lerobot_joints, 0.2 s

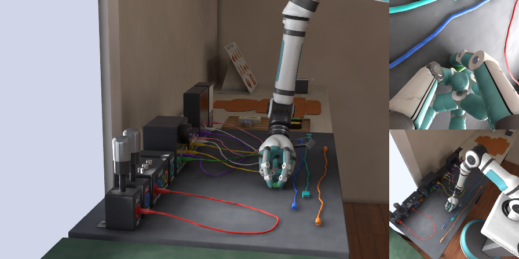R joints 9 67 105 -107 -47 83, 492 107 10, 0 70 -71, 95 21 22, 12, tips 0 13 126, 10 -10 146, 4 12 145, 14 -10 105, 22 8 82. Torso joints 812. Base. Camera 406 1730 519, 18 -96 -21, -98 -19 0
{"j1.pos": 9.4, "j2.pos": 66.6, "j3.pos": 105.3, "j4.pos": -106.7, "j5.pos": -46.7, "j6.pos": 83.0, "grip.pos": 8, "thumb_x.pos": 0.0, "thumb_y.pos": 12.7, "thumb_z.pos": 126.5, "index_x.pos": 10.3, "index_y.pos": -9.8, "index_z.pos": 146.2, "middle_x.pos": 3.9, "middle_y.pos": 11.9, "middle_z.pos": 145.4, "ring_x.pos": 13.9, "ring_y.pos": -9.7, "ring_z.pos": 105.4, "little_x.pos": 21.8, "little_y.pos": 8.4, "little_z.pos": 81.8, "t1.pos": 812.2, "forward.pos": 0.0, "left.pos": 0.0, "turn_left.pos": 0.0}

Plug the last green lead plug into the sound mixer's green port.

{"j1.pos": 9.3, "j2.pos": 65.9, "j3.pos": 105.7, "j4.pos": -106.9, "j5.pos": -46.5, "j6.pos": 83.2, "grip.pos": 12, "thumb_x.pos": 0.0, "thumb_y.pos": 28.3, "thumb_z.pos": 100.8, "index_x.pos": 0.6, "index_y.pos": 1.0, "index_z.pos": 139.4, "middle_x.pos": 2.2, "middle_y.pos": -1.7, "middle_z.pos": 138.7, "ring_x.pos": 12.3, "ring_y.pos": -16.7, "ring_z.pos": 93.7, "little_x.pos": 20.3, "little_y.pos": 6.7, "little_z.pos": 93.5, "t1.pos": 812.4, "forward.pos": 0.0, "left.pos": 0.0, "turn_left.pos": 0.0}
